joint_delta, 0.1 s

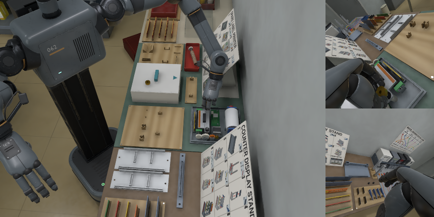R joints 34 72 0 122 69 -98 39, 538 -319 476, 0 0 -100, 100 0 0, 96, tips 17 -13 122, 29 106 123, 6 107 125, -18 107 121. L joints 48 91 -95 85 -23 37 77, 466 421 96, -4 6 -100, -52 85 7, 17, tips 17 -29 123, 25 -64 124, 6 -62 124, -14 -43 56. Torso joints 734. Base. Camera 1017 -272 1125, -50 39 -77, 65 76 -5

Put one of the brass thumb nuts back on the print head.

L498497500498502497499485t502481493i499509497m500509496r500500500 B500500500
